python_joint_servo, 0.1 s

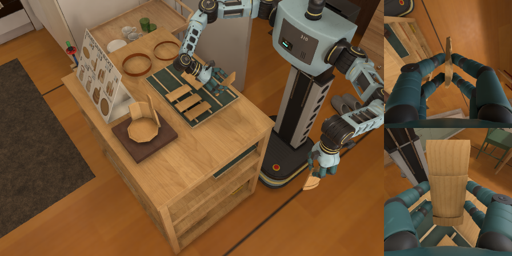R joints 92 40 -105 75 -29 92 163, 432 -118 211, -59 60 -54, 71 71 0, 51, tips 19 -33 131, 19 34 131, -19 34 131, -19 -34 131. L joints 110 58 -88 63 -92 111 74, 518 465 346, 1 4 -100, 35 93 4, 3, tips 18 10 131, 19 -9 131, -19 -10 131, -19 10 131. Torso joints 767. Base. Camera 1119 633 1328, -31 -48 -82, -80 60 -5
right.servo_j([1.612, 0.702, -1.835, 1.311, -0.509, 1.603, 2.851])
right.gripper.move(0.051)
right.move_thumb(0.019, -0.033, 0.131)
right.move_index(0.019, 0.034, 0.131)
right.move_middle(-0.019, 0.034, 0.131)
right.move_ring(-0.019, -0.034, 0.131)
left.servo_j([1.918, 1.018, -1.528, 1.104, -1.606, 1.945, 1.284])
left.gripper.move(0.003)
left.move_thumb(0.018, 0.010, 0.131)
left.move_index(0.019, -0.009, 0.131)
left.move_middle(-0.019, -0.010, 0.131)
left.move_ring(-0.019, 0.010, 0.131)
torso.move(0.767)
base.move(0.000, 0.000, 0.000)

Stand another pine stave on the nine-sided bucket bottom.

right.servo_j([1.615, 0.705, -1.835, 1.323, -0.510, 1.597, 2.857])
right.gripper.move(0.036)
right.move_thumb(0.019, -0.030, 0.130)
right.move_index(0.019, 0.029, 0.130)
right.move_middle(-0.019, 0.028, 0.130)
right.move_ring(-0.019, -0.027, 0.130)
left.servo_j([1.919, 1.025, -1.527, 1.110, -1.606, 1.946, 1.282])
left.gripper.move(0.000)
left.move_thumb(0.018, -0.007, 0.122)
left.move_index(0.020, 0.018, 0.114)
left.move_middle(-0.018, 0.010, 0.120)
left.move_ring(-0.018, -0.011, 0.121)
base.move(-0.007, 0.018, -0.049)
